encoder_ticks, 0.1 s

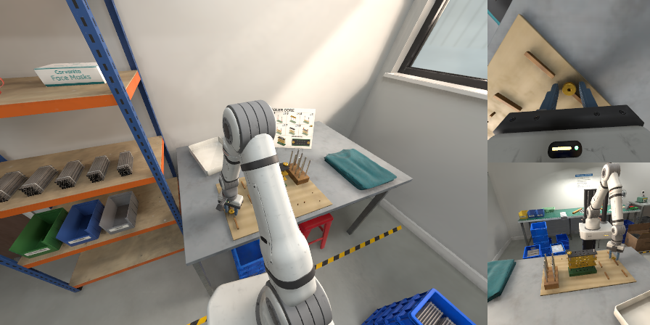R joints -12 35 123 0 22 44, 482 89 843, 0 0 -100, 54 84 0, 40. Torso joints 518. Base. Camera 7 132 1559, 75 -17 -64, -22 -98 0
1913,2442,3453,2047,2300,2553,40,518,0,0,2048

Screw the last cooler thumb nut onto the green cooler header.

1913,2441,3452,2047,2301,2553,16,518,0,0,2048
